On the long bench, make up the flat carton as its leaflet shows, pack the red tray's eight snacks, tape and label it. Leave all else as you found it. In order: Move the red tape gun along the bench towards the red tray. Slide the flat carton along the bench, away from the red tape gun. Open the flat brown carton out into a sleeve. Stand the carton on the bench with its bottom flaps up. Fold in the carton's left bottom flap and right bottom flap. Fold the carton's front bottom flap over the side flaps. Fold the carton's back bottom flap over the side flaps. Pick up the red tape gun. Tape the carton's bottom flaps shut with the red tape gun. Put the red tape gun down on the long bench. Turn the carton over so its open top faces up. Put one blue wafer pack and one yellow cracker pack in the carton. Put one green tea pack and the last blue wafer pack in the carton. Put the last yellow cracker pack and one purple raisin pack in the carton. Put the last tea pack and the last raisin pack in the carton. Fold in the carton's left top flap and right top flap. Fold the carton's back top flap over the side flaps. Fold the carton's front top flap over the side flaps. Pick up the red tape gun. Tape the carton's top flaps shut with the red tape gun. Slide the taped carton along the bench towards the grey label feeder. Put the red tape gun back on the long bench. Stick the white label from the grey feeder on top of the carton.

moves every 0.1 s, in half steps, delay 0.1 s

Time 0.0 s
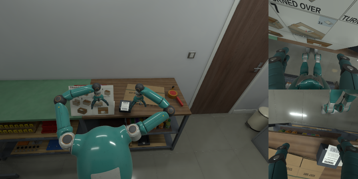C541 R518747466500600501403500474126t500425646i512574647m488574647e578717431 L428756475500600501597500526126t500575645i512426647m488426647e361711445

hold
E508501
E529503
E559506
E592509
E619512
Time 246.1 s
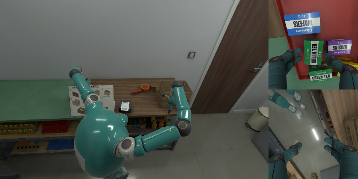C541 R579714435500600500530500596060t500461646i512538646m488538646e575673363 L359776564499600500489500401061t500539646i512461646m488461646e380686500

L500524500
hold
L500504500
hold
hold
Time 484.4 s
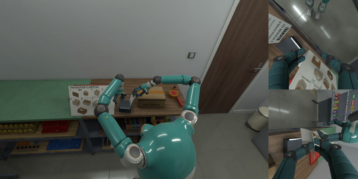C541 R509715472423562483439422487000t500493645i512507647m488506647e628676473 L475724461494600494436491424044t500531645i512470646m488470647e454681396

hold
hold
hold
hold
B502498498
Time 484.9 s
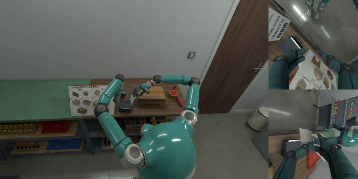C541 R510715472424562480441421484000t500493645i512507647m488506647e628677473 L475724461494600494436492424044t500531645i512470646m488470647e455680395

B506492492
B512484484
R503502507 B517478477
B521473472
B523469469
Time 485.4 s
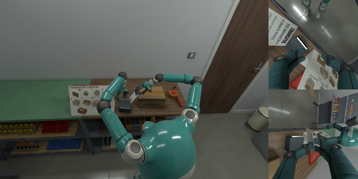C541 R517714480423562483440421487000t500493645i512507647m488506647e635677477 L482724471494600494433492427044t500531645i512470646m488470647e459680407

B525467467
B525467466
B523468467
B521471471
Rt500503499m500494497 B518477476
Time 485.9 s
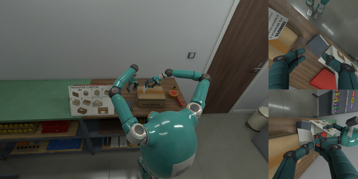C541 R540715506422562493439421495000t500493645i512507647m488506647e657677487 L505724502493600495424492436044t500531645i512470646m488470647e473680440

B513483482
B508490489
hold
hold
R498502497 B500500500
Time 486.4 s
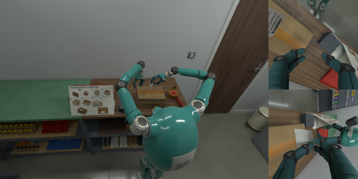C541 R553715517421561498439421498000t500493645i512507647m488506647e668677490 L517724514493600495420491440044t500531645i512470646m488470647e482680455

R498518501
R502538506
R499550506
R497550502
R498546501
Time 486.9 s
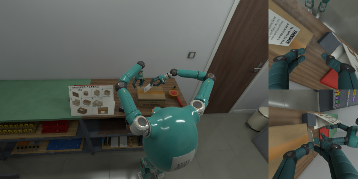C541 R552721517421562498439421498000t500493645i512507647m488506647e668680492 L517724514493600495420492440044t500531645i512470646m488470647e481680455

R501540502
R501532502
R503524500
R513518501e508500494
R526518502 L503502500
